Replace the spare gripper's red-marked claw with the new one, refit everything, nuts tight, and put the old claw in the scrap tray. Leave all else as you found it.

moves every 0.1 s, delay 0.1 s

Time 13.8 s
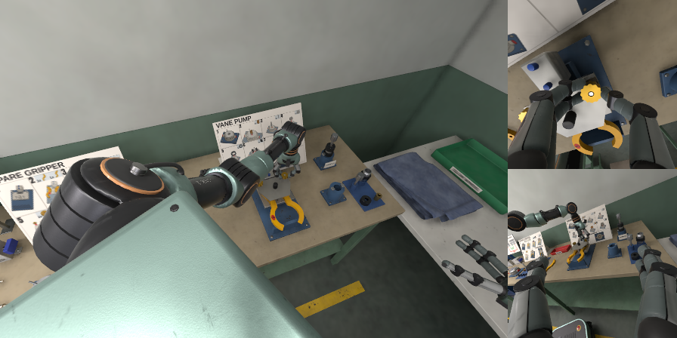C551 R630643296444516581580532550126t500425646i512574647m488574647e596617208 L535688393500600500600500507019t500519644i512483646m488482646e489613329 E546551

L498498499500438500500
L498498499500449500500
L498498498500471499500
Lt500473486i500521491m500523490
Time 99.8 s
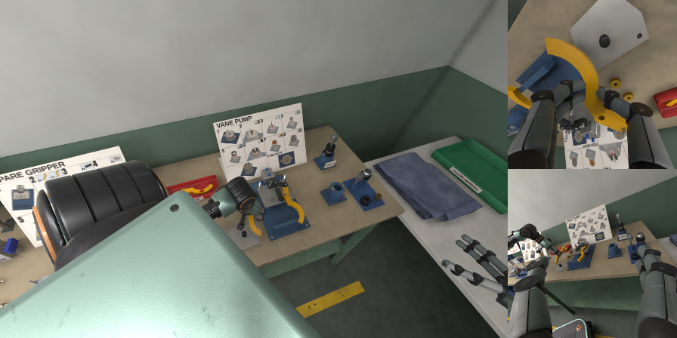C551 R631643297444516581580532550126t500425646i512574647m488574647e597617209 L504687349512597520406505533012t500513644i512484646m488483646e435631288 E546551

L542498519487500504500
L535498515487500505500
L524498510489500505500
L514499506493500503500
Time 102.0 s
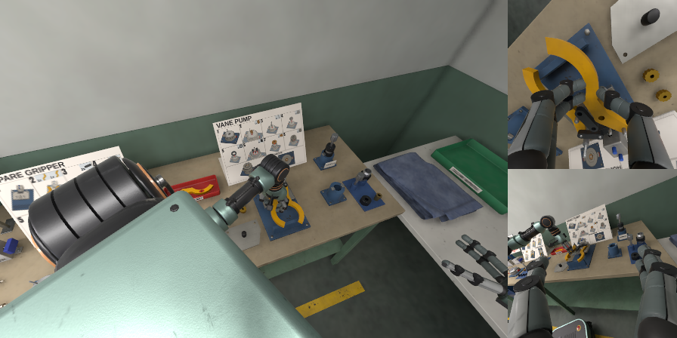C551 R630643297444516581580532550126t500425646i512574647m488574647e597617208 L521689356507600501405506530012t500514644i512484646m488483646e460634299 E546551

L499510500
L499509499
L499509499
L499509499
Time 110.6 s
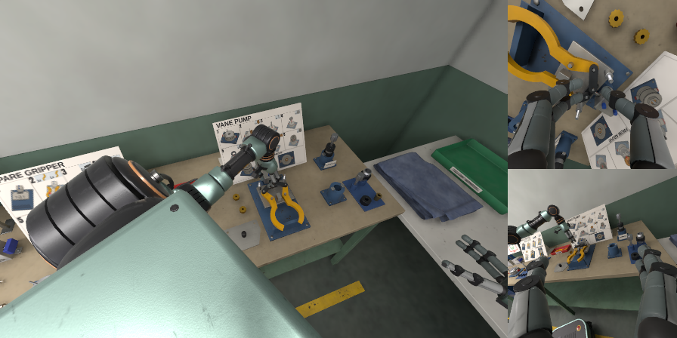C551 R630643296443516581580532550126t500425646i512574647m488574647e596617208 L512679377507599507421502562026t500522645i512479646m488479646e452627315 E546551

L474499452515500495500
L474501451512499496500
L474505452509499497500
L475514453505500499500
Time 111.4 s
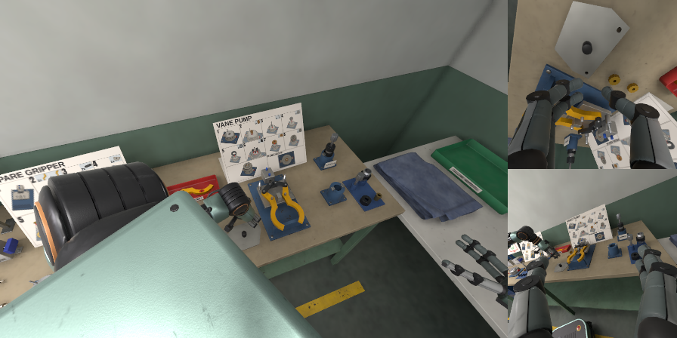C551 R631643297443516581580532550126t500425646i512574647m488574647e597617209 L494689343512596526421494561026t500522645i512479647m488479646e423626283 E546551

L491514484
L496506493
hold
L499500499
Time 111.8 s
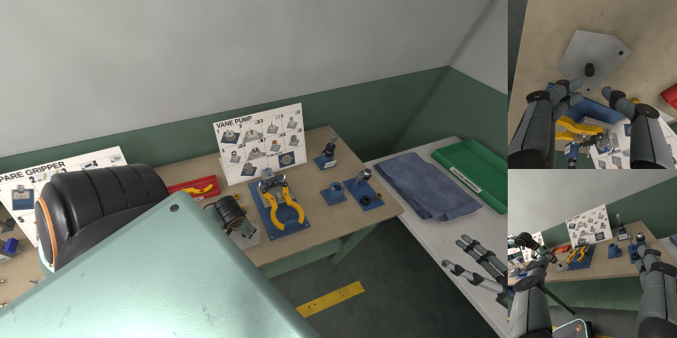C551 R631643297444516581580532550126t500425646i512574647m488574647e597617209 L491694337512596525421494561026t500522645i512479647m488479646e421625276 E546551

hold
hold
hold
L500503500498500501500
L500509501495500501500
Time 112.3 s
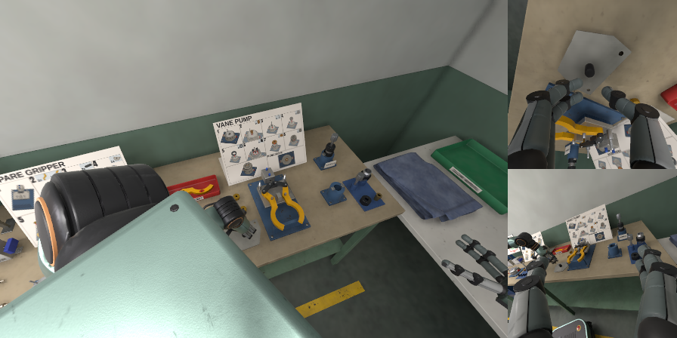C551 R631643297444516581580532550126t500425646i512574647m488574647e597617209 L491695337511596524421494561026t500522645i512479647m488479646e422625276 E546551

L500518501490500502500
L499525502486500504500
L500527502485501504500
L500522501487501504500
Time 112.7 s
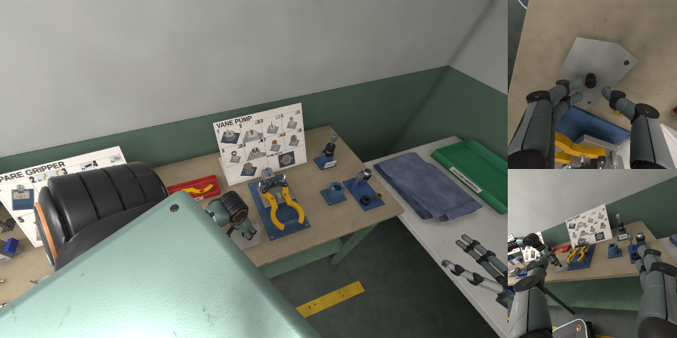C551 R631643297444516581580532550126t500425646i512574647m488574647e597617209 L491704337507599507421501562026t500522645i512479646m488479646e428628283 E546551

L500516500490500503500
L500509500494500501500
L499504499497500500500
hold
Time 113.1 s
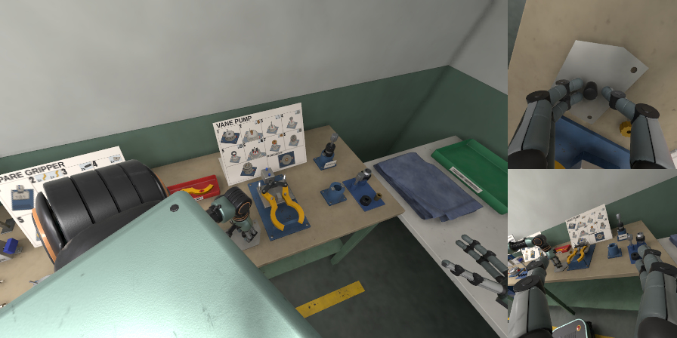C551 R630643297444516581580532550126t500425646i512574647m488574647e597617208 L491709337505600497421506562026t500522645i512479646m488479646e432630286 E546551

hold
hold
hold
Lt500493500i500508500m500508500
L499499499t500497499i500502499m500502499
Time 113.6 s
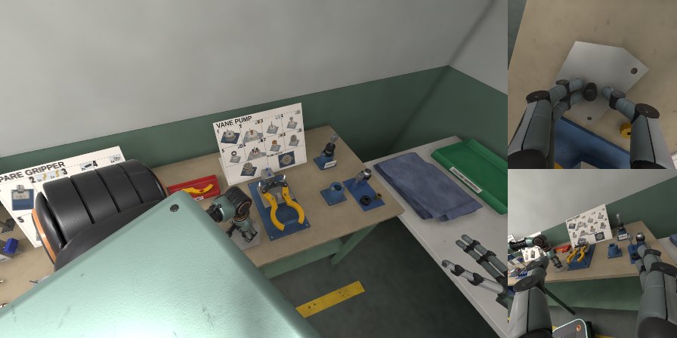C551 R631643297444516581580532550126t500425646i512574647m488574647e597617209 L491709337505600497421506561024t500521645i512480647m488480646e432630287 E546551

Lt500486495i500511496m500511496
Lt500496500i500505500m500505500
Lt500499501i500502501m500502501
Lt500499500i500500501m500501500
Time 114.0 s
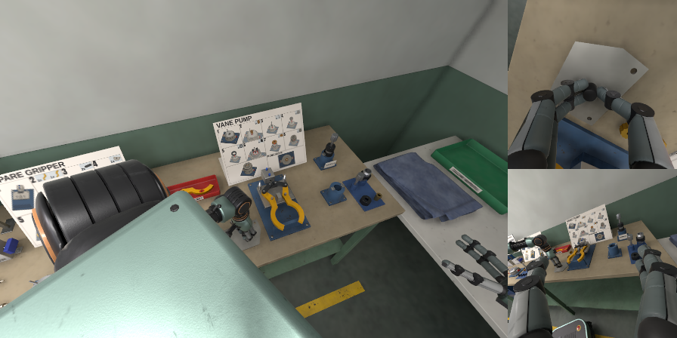C551 R631643297444516581580532550126t500425646i512574647m488574647e597617209 L491709337505600497421506561012t500515645i512486646m488485646e432630287 E546551

Lt500484492i500511495m500511495
Lt500472483i500521489m500521489
L500499499t500471482i500522488m500523488
L500496499t500472483i500523489m500525488
L500492499
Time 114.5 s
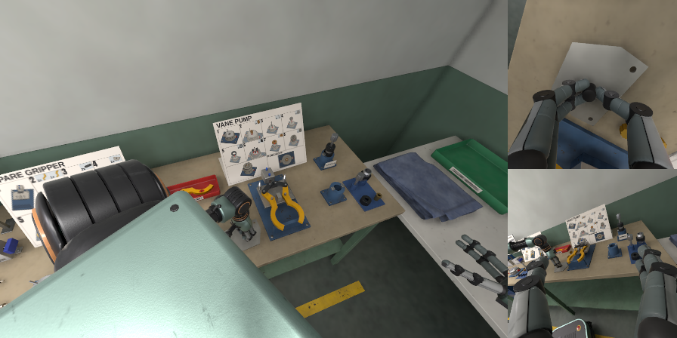C551 R631643297444516581580532550126t500425646i512574647m488574647e597617208 L491709337505600496421506561006t500511642i512488644m488487645e432630286 E546551

L499486499
L499480499
L499472499
L500465500501500500500
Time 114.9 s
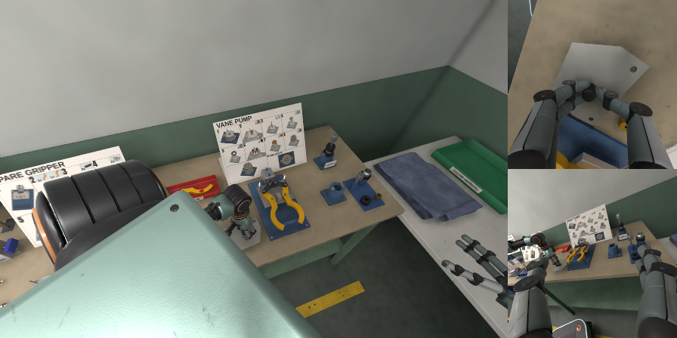C551 R631643297444516581580532550126t500425646i512574647m488574647e597617209 L491704337505600497421506561006t500511642i512488645m488487645e430629287 E546551

L504459507504500499500
L511457514508500498500
L520459526513500496500
L526465534515500495500
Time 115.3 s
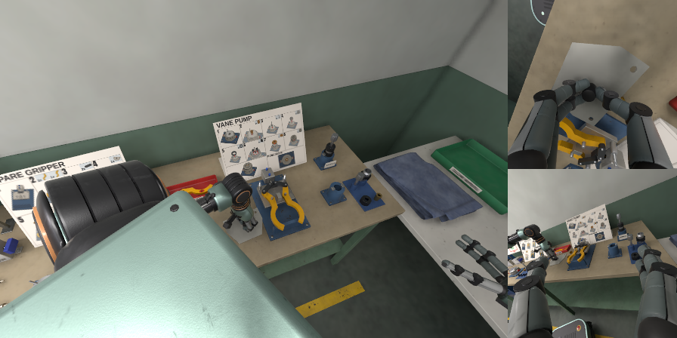C551 R631643297444516581580532550126t500425646i512574647m488574647e597617209 L494687341506600505421502562006t500511642i512488645m488487645e426626293 E546551

L531475540515500494500
L531486541511501495500
L531494542503501499500
L532497544495501502500
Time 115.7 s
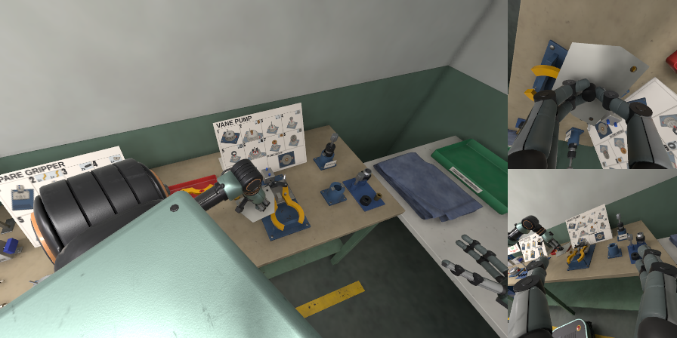C551 R631643297444516581580532550126t500425646i512574647m488574647e597617209 L505679356513597521422497562006t500511642i512488645m488487645e433629297 E546551

L532498544489501503500
L530498542487501504500
L523498533487501504500
L517498523488501504500
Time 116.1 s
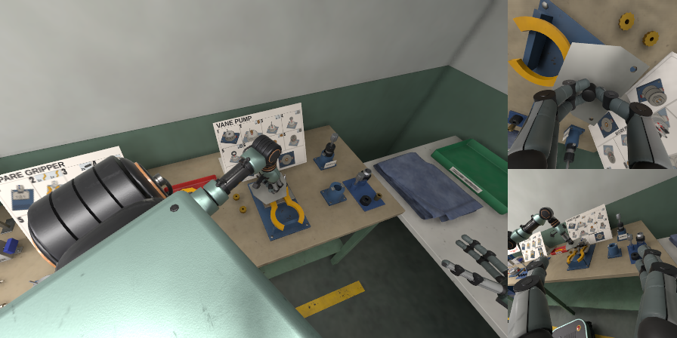C551 R630643297444516581580532550126t500425646i512574647m488574647e597617208 L518679374509599509422502563006t500511642i512488645m488487645e457629312 E546551

L509499512492501503500
L504501504496500501500
Lt500474484i500523488m500525487
L499500499
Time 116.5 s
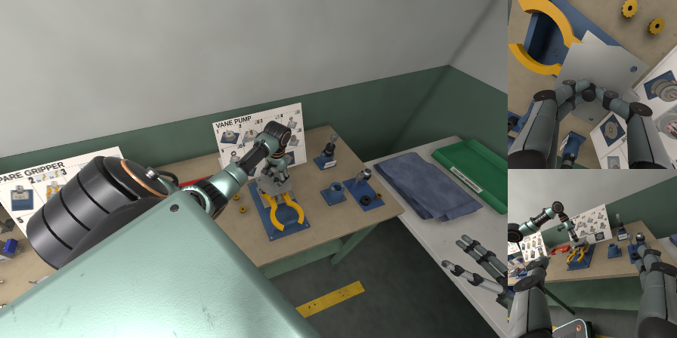C551 R630643296444516581580532550126t500425646i512574647m488574647e596617208 L523679380505600496423507563006t500511642i512488645m488487645e469624321 E546551

hold
hold
hold
L499500500499503498500
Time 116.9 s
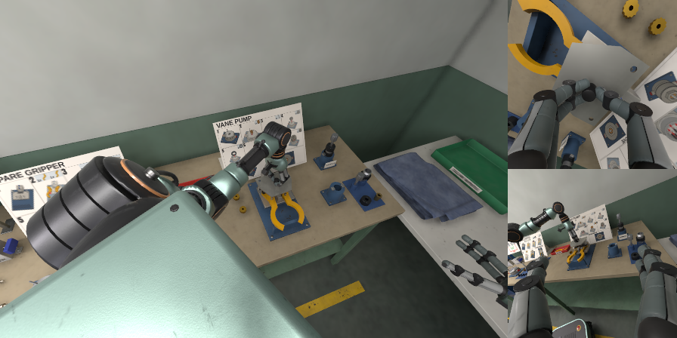C551 R630643297444516581580532550126t500425646i512574647m488574647e597617208 L523680380505600496423507563006t500511642i512488645m488487645e469624321 E546551

L499502501498506497500
L498501501
L499500499499502499500
hold
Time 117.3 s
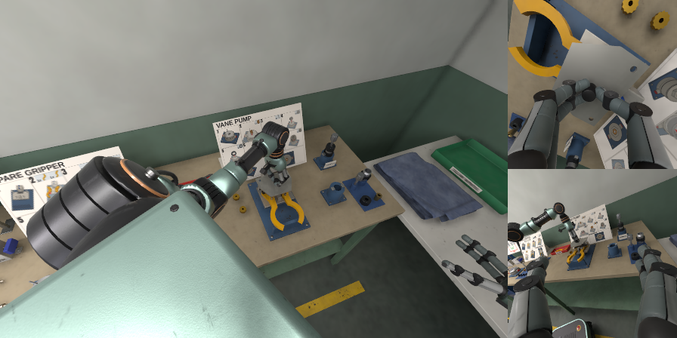C551 R630643296444516581580532550126t500425646i512574647m488574647e597617208 L523681381508599494426510567006t500511642i512488645m488487645e469623322 E546551

hold
hold
L499498499
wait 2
L499499499
L499501499500500499500
L499504499
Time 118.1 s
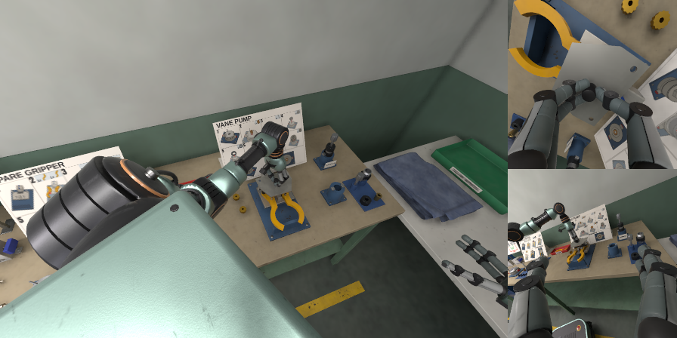C551 R630643296444516581580532550126t500425646i512574647m488574647e597617208 L523681381508599493427511567006t500511642i512488645m488487645e469624322 E546551

L499507499
L500509499
L500509499
L499508499t500474485
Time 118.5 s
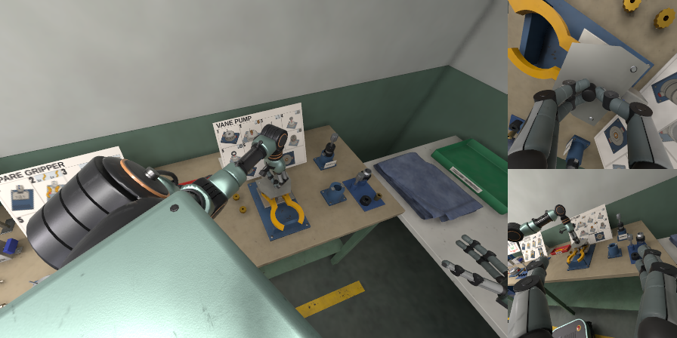C551 R630643297444516581580532550126t500425646i512574647m488574647e597617208 L523684381509599493427511567006t500511642i512488645m488487645e469624322 E546551

L499507499
L499505498
hold
L499499499
